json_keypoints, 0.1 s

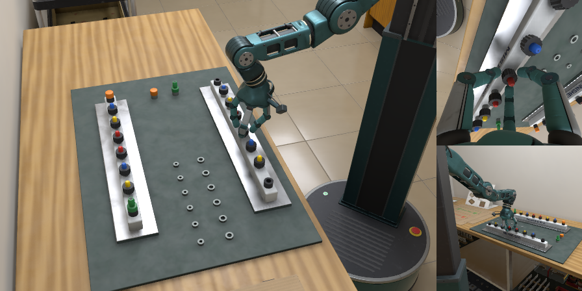R 471 -309 941, 17 -15 -97, 73 -65 23, 35, tips 0 -26 153, 22 13 153, -22 13 153. Base. Camera 1406 199 1804, -64 -40 -66, -54 84 0
{"arm": {"points": [450.4, -290.8, 1058.3, 450.7, -290.8, 935.2, 490.8, -326.5, 947.7], "thumb": [0.0, -25.9, 152.6], "index": [22.3, 12.9, 152.8], "middle": [-22.5, 13.0, 152.6]}, "base": [0.0, 0.0, 0.000]}

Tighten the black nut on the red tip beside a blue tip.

{"arm": {"points": [444.2, -301.7, 1058.2, 444.6, -301.5, 935.1, 496.6, -314.7, 947.5], "thumb": [0.0, -26.1, 152.7], "index": [21.6, 12.9, 152.3], "middle": [-22.2, 13.1, 151.9]}, "base": [0.1, 0.0, 0.000]}
